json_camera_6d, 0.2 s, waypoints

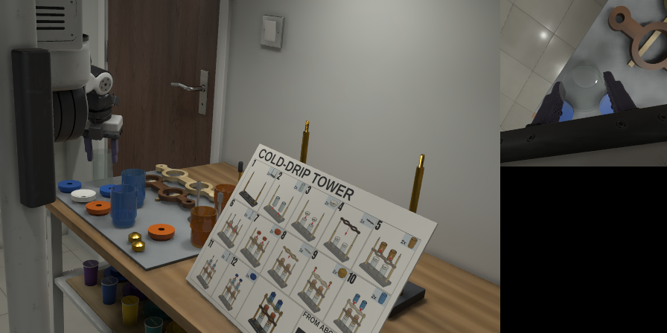R -399 -26 1501, -7 85 53, 100 8 -1, 55. Base. Camera 548, 8 -95 -30
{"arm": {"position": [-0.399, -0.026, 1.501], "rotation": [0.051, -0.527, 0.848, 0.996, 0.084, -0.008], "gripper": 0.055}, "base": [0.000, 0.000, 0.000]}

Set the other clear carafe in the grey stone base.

{"arm": {"position": [-0.393, -0.052, 1.490], "rotation": [0.050, -0.520, 0.853, 0.996, 0.083, -0.008], "gripper": 0.047}, "base": [0.000, 0.000, 0.000]}
